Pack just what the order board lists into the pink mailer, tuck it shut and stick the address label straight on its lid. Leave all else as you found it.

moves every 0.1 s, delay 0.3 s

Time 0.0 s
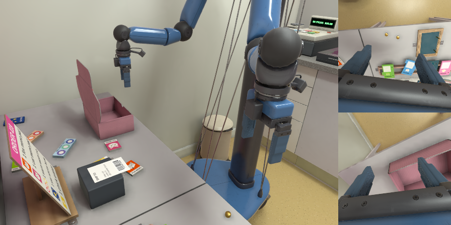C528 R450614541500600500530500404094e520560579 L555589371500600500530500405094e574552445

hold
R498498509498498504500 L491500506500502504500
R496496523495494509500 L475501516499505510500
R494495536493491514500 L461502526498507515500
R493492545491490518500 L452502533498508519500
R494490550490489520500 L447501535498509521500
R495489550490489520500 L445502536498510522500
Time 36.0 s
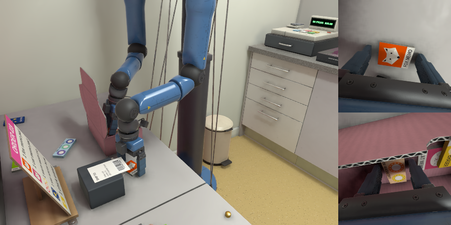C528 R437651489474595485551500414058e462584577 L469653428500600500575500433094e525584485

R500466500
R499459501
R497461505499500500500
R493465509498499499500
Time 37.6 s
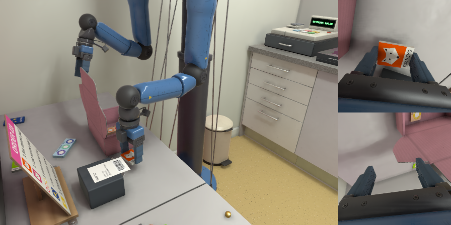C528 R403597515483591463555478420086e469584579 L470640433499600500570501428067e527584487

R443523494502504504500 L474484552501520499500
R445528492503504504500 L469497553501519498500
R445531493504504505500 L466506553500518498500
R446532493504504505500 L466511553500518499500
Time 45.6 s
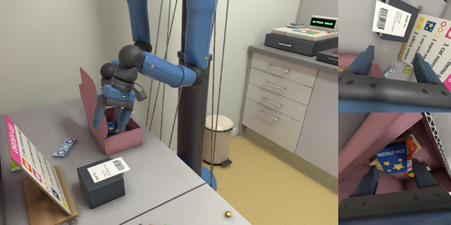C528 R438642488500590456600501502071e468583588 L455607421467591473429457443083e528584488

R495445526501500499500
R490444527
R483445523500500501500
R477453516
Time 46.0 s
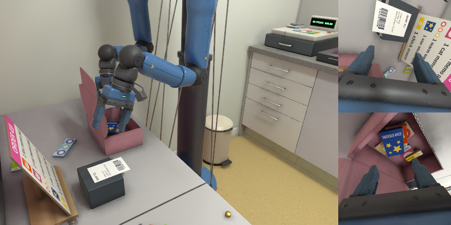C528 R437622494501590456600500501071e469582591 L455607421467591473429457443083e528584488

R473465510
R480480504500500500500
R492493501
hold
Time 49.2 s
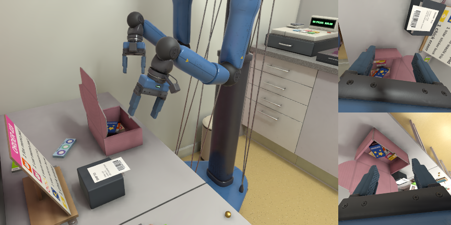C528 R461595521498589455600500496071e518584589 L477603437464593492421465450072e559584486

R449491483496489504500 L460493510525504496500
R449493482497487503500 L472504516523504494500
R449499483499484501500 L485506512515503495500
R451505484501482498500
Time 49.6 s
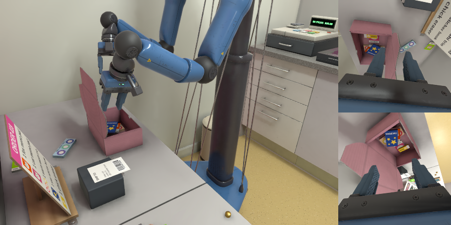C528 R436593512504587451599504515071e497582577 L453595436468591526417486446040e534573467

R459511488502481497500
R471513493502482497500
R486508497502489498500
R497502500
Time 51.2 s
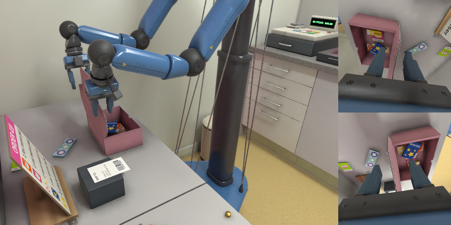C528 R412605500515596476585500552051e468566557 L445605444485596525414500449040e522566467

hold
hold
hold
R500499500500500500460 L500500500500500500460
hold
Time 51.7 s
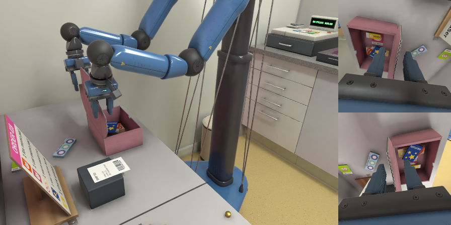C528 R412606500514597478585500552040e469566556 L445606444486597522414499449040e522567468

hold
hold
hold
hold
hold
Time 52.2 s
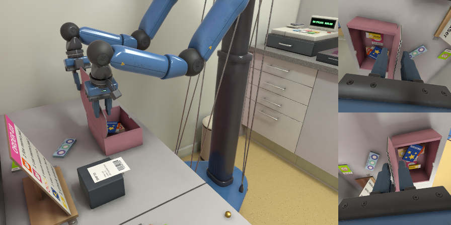C528 R412606500514597478585500552013e469566556 L445606444487597522414499449023e522567468

hold
R501501501500507500500 L501500501501493500500
R503501501500518500500 L503500503501482500500
R505501502500526500500 L504500504500474500500
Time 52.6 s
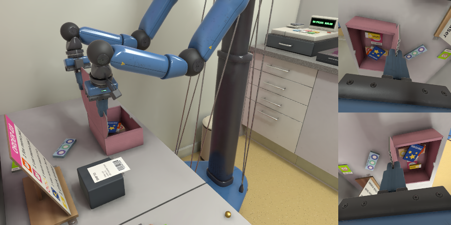C528 R412606500514597478585500552002e469566556 L445606444486597522414499449002e522567468

R506501502500529500500 L504500505500471500500
R506501501500529500500 L503500505500471500500
R506501500500529500500 L502500505501472499500
R506501500500529500500 L502500505501471499500
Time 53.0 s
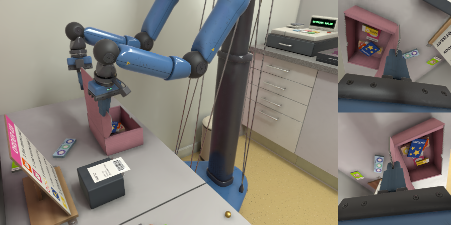C528 R413606500507597475597500526002e472569558 L446606445480597517432499427002e525570471

R506501499500529500500 L501500505500471499500
R505501499500529500500 L501500505500471499500
R505501498500529500500 L501500505500471499500
R505501498501529500500 L500500505500472499500
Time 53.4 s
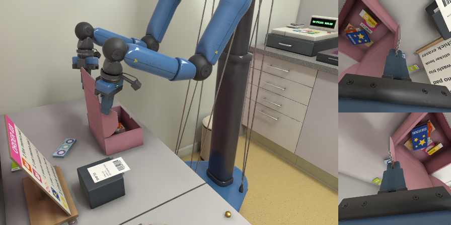C528 R415606500495597474598500483002e479573561 L447606447475596508469500405002e530573475

R504501497501528500500 L500500505500472499500
R504501497500528500500 L499500505500471500500
R504501497500529500500 L498500505501471500500
R505501498499528502500 L500501506500473502500
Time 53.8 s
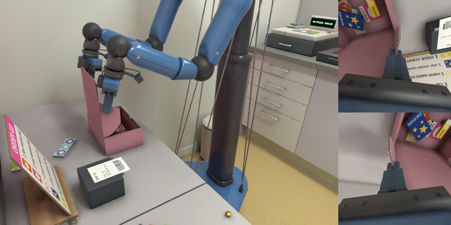C528 R418606499485597479582500443002e483575561 L447606450474597496512499401002e533575479

R509503500495525506500 L505502508497476507500
R514506505491518512500 L511505510494482514500
R518509510488510518500 L517509512490490520500
R521513513486504522500 L521512513487496523500
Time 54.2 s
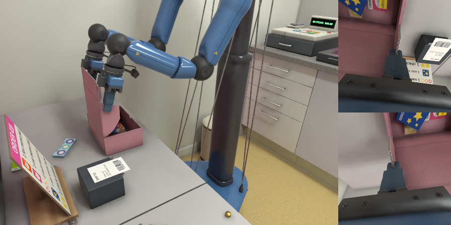C528 R420606498475596485551500414002e487576560 L447606452475596485552500414002e533576482

R520515513486500524500 L521515512486500524500
R518517513487498524500 L519517510485502523500
R514519512488497525500 L517518507483503522500
R512519510490497523500 L514518506484503520500
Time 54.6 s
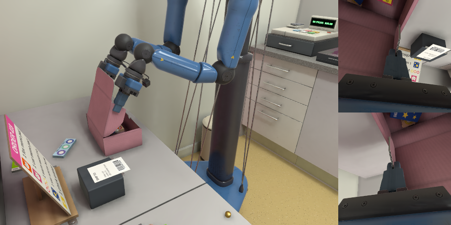C528 R427610502446580472540495409002e505583575 L454610457450579466562505422002e555583491

R509517508492498519500 L511516504487502516500
R507515507493499516500 L509514503489501514500
R506515506493499515500 L508514502490501513500
R505515505494499514500 L507514502491501512500
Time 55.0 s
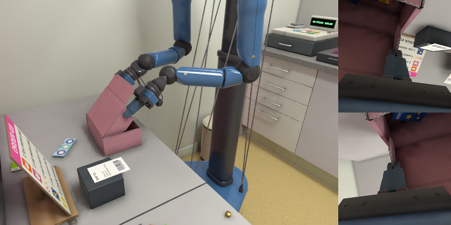C528 R434617506425550458546495411002e521584596 L461618461427550454556505417002e582584495

R503514504494500512500 L505513501492500511500
R503513504494500512500 L504513501493500511500
R503512503494500511500 L504512501493500510500
R502508502496500507500 L503507501496500506500
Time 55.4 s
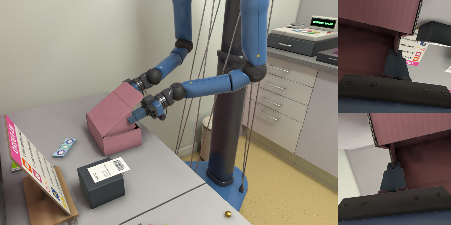C528 R436623508417528452549497413002e523583602 L464623462418528449553503416002e588583495

hold
hold
hold
R500500500500501500540 L500500500500500501522
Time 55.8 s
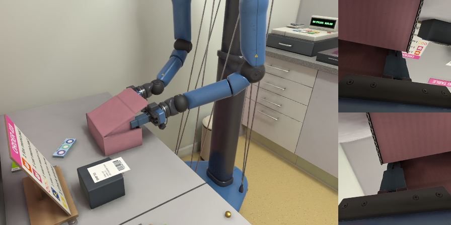C528 R437627509415514450550497414002e522583601 L465627463416514448553503415002e586583494

R500500500500501500540
R500500500500500500540
R500500500500500500540
R500500500499500500540
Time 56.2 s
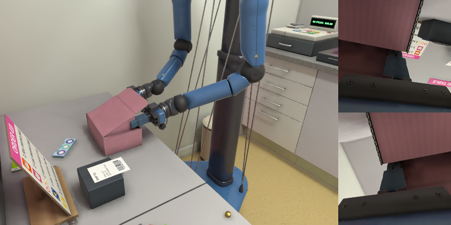C528 R437627509414514450550497413002e522583601 L465627463415514448552503415002e586583494

R500500500499500500540
R500499500500500500540
R500499500500500500537
R500500500
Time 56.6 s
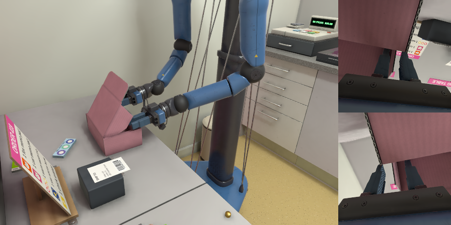C528 R437627509414514450550497413050e522583601 L465627463415513448553503415024e586583494

hold
hold
hold
R508499505 L508498504
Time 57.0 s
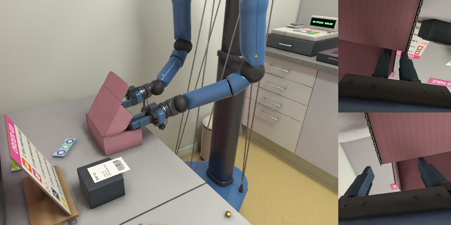C528 R437627509414514450550497413094e522583601 L465627463415513448553503415024e586583494

R521496513 L521496513
R529491517503499500500 L528495515500500498500
R528484516508497501500 L527494509500500495500
R524477513514495502500 L522494498500501491500
R519473509518494503500 L516494489500502487500
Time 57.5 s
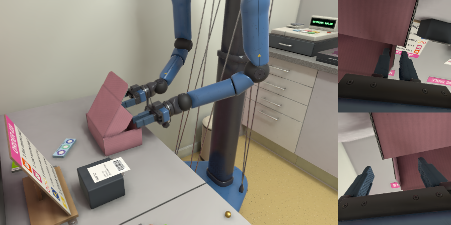C528 R443626512415514450550497414094e523582605 L471626466416514448553503415024e590582493

R515473506519493503500 L512494485500503485500
R511479503516494502500 L507495485501504487500
R507485501512496501500 L502495487501504490500
R505488500509497501500 L499495487501504492500
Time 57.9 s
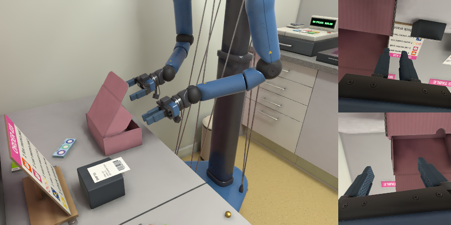C528 R453616517418523448556518419094e525578619 L480624464418528450551495414024e601579493

R504489499509497501500 L498496487501504492500
R504489499509497501500 L499496487500504492500
R505488499509496501500 L498496487501505491500
R505488498509496501500 L492496486502507491500
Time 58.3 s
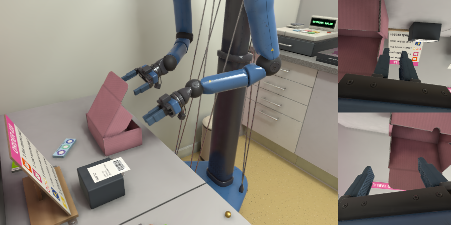C528 R457609518421532447561532428094e525576624 L481622458420540456544490411024e603578501

R505487497510495500500 L486496485502510491500
R505486495511495500500 L483495484502511492500
R504486495512495501500 L483495485502511492500
R504485492515493500500 L475496483502514491500
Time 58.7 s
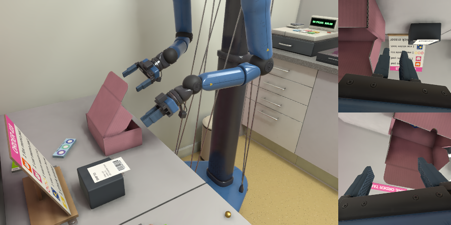C528 R459604517424538448565543437094e524575625 L478620452422552464534486407024e598579506

R505481486519490499500 L460496479502521489500
R504479480523486499500 L448496480502526490500
R501481476524484498500 L444499486501528491500
R498483474523484498500 L445502495500529492500
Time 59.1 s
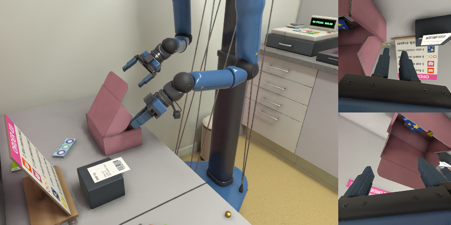C528 R461597514429550450570554454094e523577622 L468618445424563481513486402024e582583502

R497485474523483498500 L447503505500529493500
R496485475523483498500 L453505516499529493500
R494485476522483498500 L459508525497529492500
R492486477522484498500 L465511535497528491500
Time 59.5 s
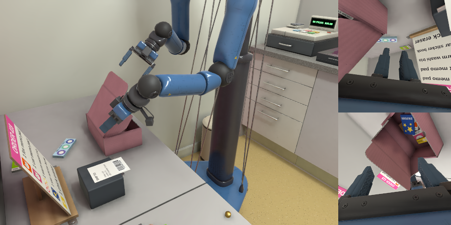C528 R461589504442568455578562493094e519583602 L443618440432572514468488406024e552582481

R491485477522485499500 L472514544497527490500
R493487482517488500500 L480514547497523489500
L488513544497518490500
L495509533497512493500
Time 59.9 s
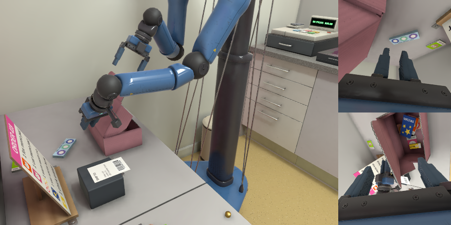C528 R458583493455583468577555533094e509583574 L426622453453580537430492429024e526570469

R501499502500500500500 L499503516498505497500
R501499501
hold
hold
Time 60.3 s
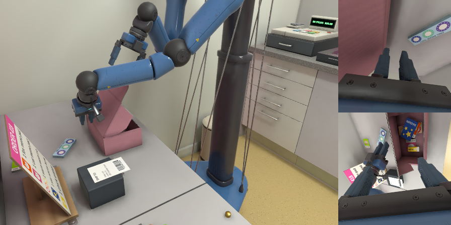C528 R457580489457586474574550545094e505581562 L421627470474587543414500448024e510559472

hold
hold
L500499500
L500499500
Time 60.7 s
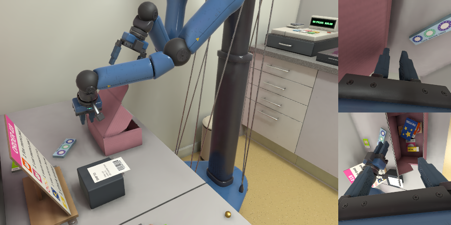C528 R457580489457586474574550545094e505581562 L421627469474587543414499448024e510559472

hold
hold
hold
R492510495501500498500 L502508500500500500476
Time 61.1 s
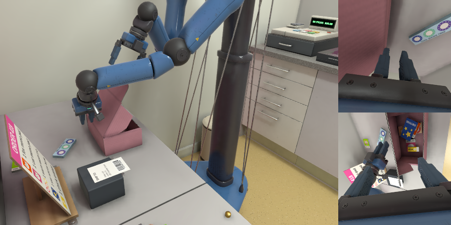C528 R457580490457586474574550545094e505581562 L421627469474587543414499448024e509558472

R484520490502500497500 L504516501
R481524488502500497500 L504520502
R481524488502500497500 L504519502
R482524488501500497500 L507518504
